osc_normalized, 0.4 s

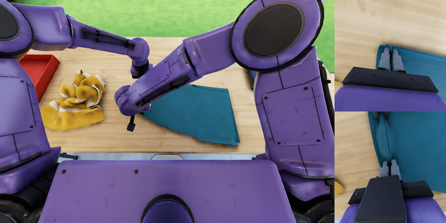R 386 114 21, 38 0 -92, -2 -100 -1, 11. L 521 112 18, 0 0 -100, -2 -100 0, 11. Base. Head 0 64. Camera 110 0 544, 44 0 -90, 0 -100 0

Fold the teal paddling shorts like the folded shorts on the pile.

[0.005, -0.024, -0.001, -0.005, -0.010, -0.001, 0.88, 0.000, -0.017, 0.001, 0.002, -0.005, 0.000, 0.89, 0.000, 0.000, 0.000, 0.000, 0.000]
